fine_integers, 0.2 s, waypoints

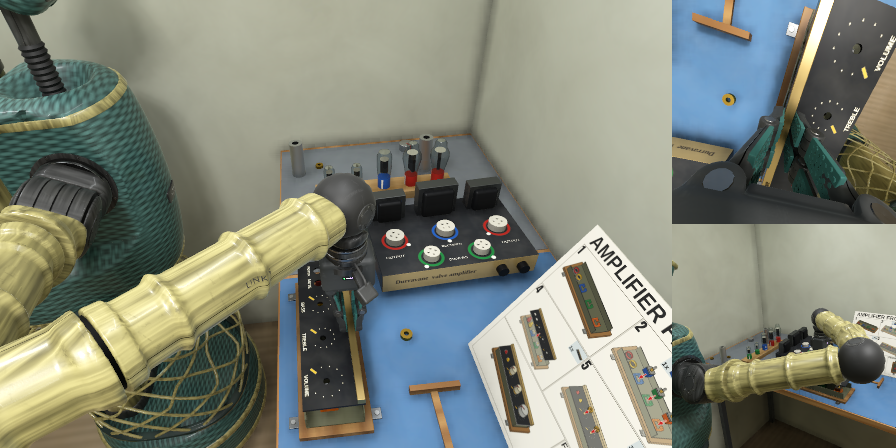R 568 -416 97, 0 0 -100, -100 2 0, 12. Base. Camera 526 -875 685, 5 76 -64, 99 -11 -5
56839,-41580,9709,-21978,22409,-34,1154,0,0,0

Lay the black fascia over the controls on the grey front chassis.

56796,-41567,8861,-21988,22419,-19,41,1,2,-2
